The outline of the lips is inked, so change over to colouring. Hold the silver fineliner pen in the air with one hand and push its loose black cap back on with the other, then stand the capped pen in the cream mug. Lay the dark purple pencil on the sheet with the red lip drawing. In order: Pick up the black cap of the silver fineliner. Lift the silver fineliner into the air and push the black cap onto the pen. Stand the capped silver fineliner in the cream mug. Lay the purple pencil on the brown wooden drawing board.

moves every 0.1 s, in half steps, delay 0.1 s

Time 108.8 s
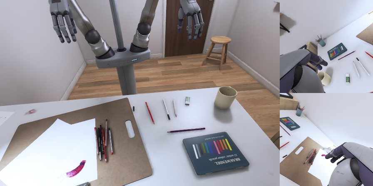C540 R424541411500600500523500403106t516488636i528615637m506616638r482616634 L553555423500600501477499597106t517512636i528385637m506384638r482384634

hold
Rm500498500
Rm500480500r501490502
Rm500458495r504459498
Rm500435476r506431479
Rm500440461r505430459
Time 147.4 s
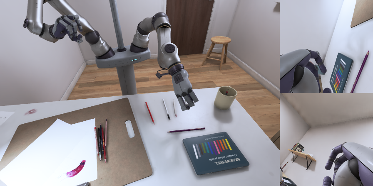C540 R438541403577544453532411468000t517535613i524567614m505537598r489530588 L545608350557577470526518595014t517474614i525423614m506464599r489469588

L456582469497514485500
L472584477497506493500
L487570485498502498500
L492556490
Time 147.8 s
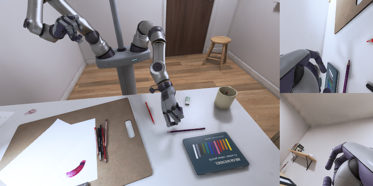C540 R438541403577544453532411468000t517535613i524567614m505537598r489530588 L536625344561571465535515592014t517474614i525423614m505464599r489469588

L495532495
L497514497
hold
hold
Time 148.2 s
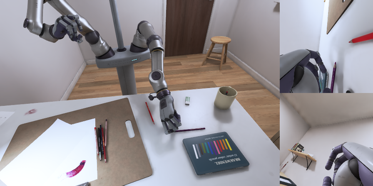C540 R438541403577544453532411468000t517535613i524567614m506537598r489530588 L536631343561571465535516592014t517474614i525423614m505464599r489469588

hold
L500502498
L503506497500502500500
L503508497500504500500
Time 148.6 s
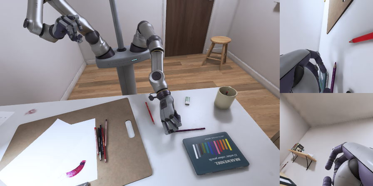C540 R438541403577544453532411468000t517535613i524567614m505537598r489530588 L536632343561571464536516592014t517474614i525423614m506464599r489469588

L505508497500504500500
L500510498
L500510498
L500510498
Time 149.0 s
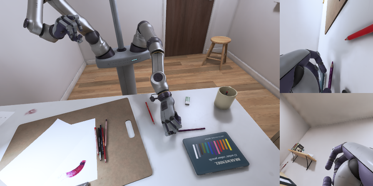C540 R438541403577544453532411468000t517535613i524567614m506537598r489530588 L536634342560571463537516591014t517474614i525423614m506464599r489469588

L500510500
L500510500
L500510500
L500500500
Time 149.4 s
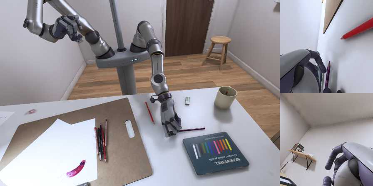C540 R438541403577544453532411468000t517535613i524567614m506537598r489530588 L536636342560571463537516591014t517474614i525423614m505464599r489469588

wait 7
L500502500
hold
hold
L500502502t500496499i499505500
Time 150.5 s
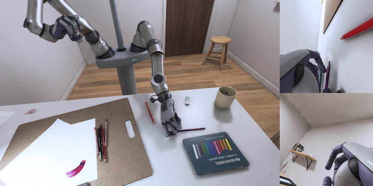C540 R438541403577544453532411468000t517535613i524567614m506537598r489530588 L536636342560571463537515591014t517474614i525423614m505464599r489469588

L498504502500498500500
L495504503502496500500t500496499i499505500
L493502505502496498500t501497500i500505500
L495502505502496498500t501497500i499505500
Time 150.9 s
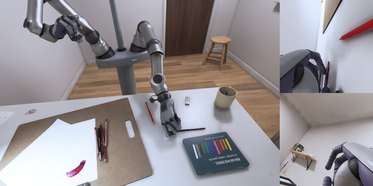C540 R438541403577544453532411468000t517535613i524567614m505537598r489530588 L536636343561571465536514592008t516470613i525428614m506464599r489469588

L495502505502494498500i500505500
L494502507500494500500t501497500i500505500
L496504507500494502500t500497500i499505500
L499504506498494502500t500497500i499505500
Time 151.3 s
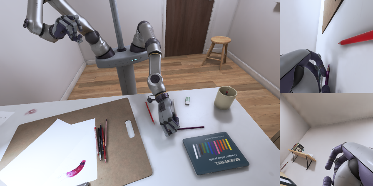C540 R438541403577544453532411468000t517535613i524567614m505537598r489530588 L534636344563571468532514594002t517467613i524434614m505464599r489469588

L495504505498494500500t500497500i499505500
L496504507498494500500t500497500i499505500
L496504507500496502500t500496499i499505500
L497502505500496502500i499505500
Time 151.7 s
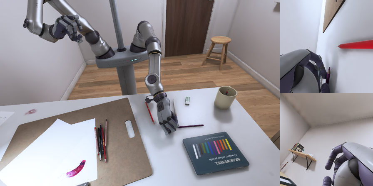C540 R438541403577544453532411468000t517535613i524567614m506537598r489530588 L534636345564571469528515595000t517463613i524439614m505464599r489469588

L497502505500496500500t500500499i500500499
L497504503t501499499i500501498m500501497r500501497
Li500501498m500502495r500502495
L498500500t501497499i500503499m500502495
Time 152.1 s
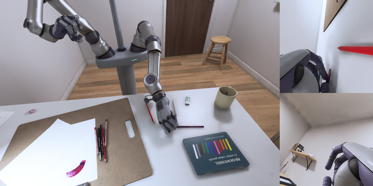C540 R438541403577544453532411468000t517535613i524567614m506537598r489530588 L533636346564571471526516595000t517462612i524441613m506464597r489470587

Lm500502495r500501495
L500502500t500498499m500502495r500501495
Lm500502495r500501495
Lm500502495r500501495
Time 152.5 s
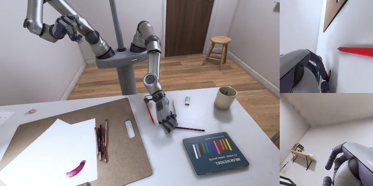C540 R438541403577544453532411468000t517535613i524567614m506537598r489530588 L533636346564571471526516595000t518460612i524441613m505467592r489471581

Lm500501495r500501495
Lm500501496r500500496
Lm500500496r500500497
hold
Lt500497498i500505497r500499499
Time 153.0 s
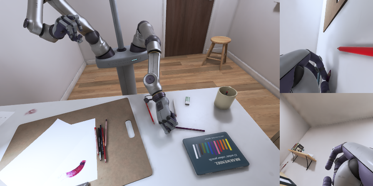C540 R438541403577544453532411468000t517535613i524567614m506537598r489530588 L533636346564571471526516595000t518460612i524441613m505468584r489472574

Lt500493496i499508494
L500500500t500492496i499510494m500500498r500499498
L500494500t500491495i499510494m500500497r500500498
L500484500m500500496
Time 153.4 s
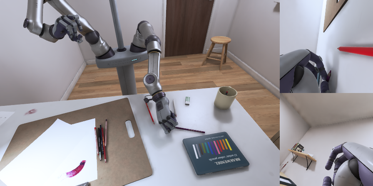C540 R438541403577544453532411468000t517535613i524567614m505537598r489530588 L533636346564571471526516595000t517459613i524442613m505468582r489471572

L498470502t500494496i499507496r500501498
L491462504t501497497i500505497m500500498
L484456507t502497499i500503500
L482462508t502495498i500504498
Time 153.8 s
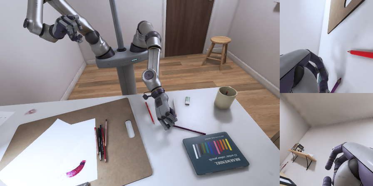C540 R438541403577544453532411468000t517535613i524567614m505537598r489530588 L531628347564571471526516595000t517457611i523446612m505468579r489472570

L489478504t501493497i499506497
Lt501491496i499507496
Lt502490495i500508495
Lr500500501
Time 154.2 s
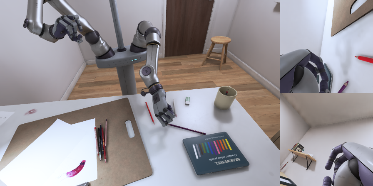C540 R438541403577544453532411468000t517535613i524567614m506537598r489530588 L529625348564571471526516595000t516456612i523447612m505468579r489472570

L504508501501500504500t502497497i500500497m500499506r500500506
L510516500500500508500t501505500i501491500m500498510r500498512
L514520501502500511500t499509501i501485502m500498515r500497513
L514522501502498511500t499509502m500497513r500498510
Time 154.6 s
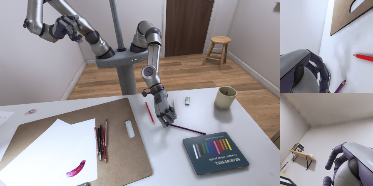C540 R438541403577544453532411468000t517535613i524567614m505537598r489530588 L531628348561574471525516595000t517458611i524442612m506467586r489472578

L514524501502498511500t500506501m500497509r500498508
L514524501502500511500i500498500m500497506
L512518501502500509500
L508512500501500506500i500501500r500500501
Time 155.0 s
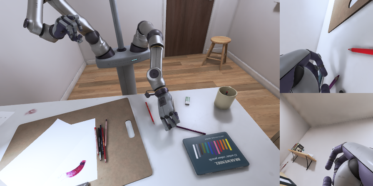C540 R438541403577544453532411468000t517535613i524567614m506537598r489530588 L534633348555579473523517596001t517465613i525432614m505463598r489469588

Lt500499500
Li500501500
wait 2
L500502500
L500506502500498500500
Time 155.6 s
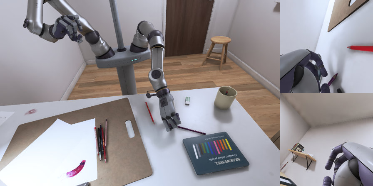C540 R438541403577544453532411468000t517535613i524567614m505537598r489530588 L534634348554580473523517596000t517465613i525433614m506463599r489469588

L500508502500496500500
L498510500
L498510500
L500510500
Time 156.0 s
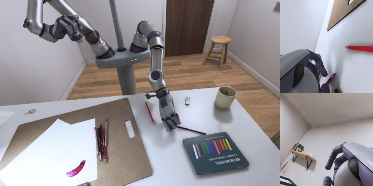C540 R438541403577544453532411468000t517535613i524567614m505537598r489530588 L534636348554580474521517596000t517465613i525433614m505463599r489469588

L502508500
L500500500
hold
hold
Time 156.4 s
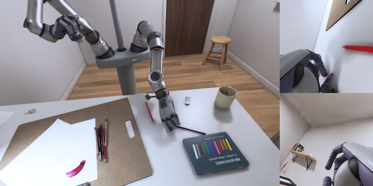C540 R438541403577544453532411468000t517535613i524567614m505537598r489530588 L534636348554580474521517596000t517464612i525433614m505463599r489469588

Lt501500501
hold
hold
Lt501500500
L500502500
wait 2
Lt500495500i499505500
L500502498
hold
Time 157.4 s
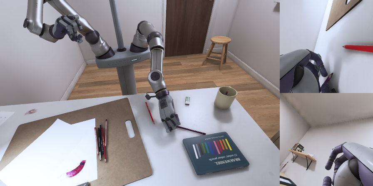C540 R438541403577544453532411468000t517535613i524567614m506537598r489530588 L534637348554580474521517596000t517464613i524434614m505463599r489469588

Li499505500
L500502500
Lt500499499i499505500
Lt500501499i500500499
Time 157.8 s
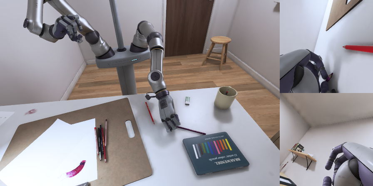C540 R438541403577544453532411468000t517535613i524567614m506537598r489530588 L534637348554580474521517596000t517460613i524441614m505463599r489469588

Lt500499498i500501499m500502497r500501497
Lt501498498m500502495r500502495
L500502500i500502500m500502495
Lt500497499i500503499m500502495r500501495
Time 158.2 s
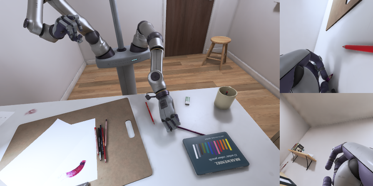C540 R438541403577544453532411468000t517535613i524567614m506537598r489530588 L534637348554580474521517596000t518459612i524441613m506465595r489470585

Lm500502495r500501495
Lm500502495r500501495
L500500500t500496498i500503499m500502495r500501495
L500496502i500504499m500501495r500501495
